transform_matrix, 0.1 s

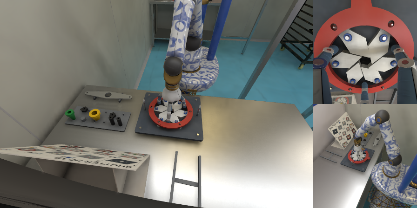R 436 -78 64, 1 2 -100, 53 85 2, 139, tips 0 -77 146, 67 39 149, -69 39 148. Base. Camera 920 -62 620, -67 -12 -73, -17 99 -1
matrix: -0.849 0.529 0.008 0.436 0.529 0.849 0.021 -0.078 0.004 0.022 -1.000 0.064; gripper: 0.139; thumb: 0.000 -0.077 0.146; index: 0.067 0.039 0.149; middle: -0.069 0.039 0.148
base: 0.000 0.000 0.000

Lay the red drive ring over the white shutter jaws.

matrix: -0.849 0.528 0.008 0.436 0.528 0.849 0.021 -0.078 0.004 0.022 -1.000 0.060; gripper: 0.142; thumb: 0.000 -0.088 0.142; index: 0.080 0.049 0.141; middle: -0.082 0.046 0.140
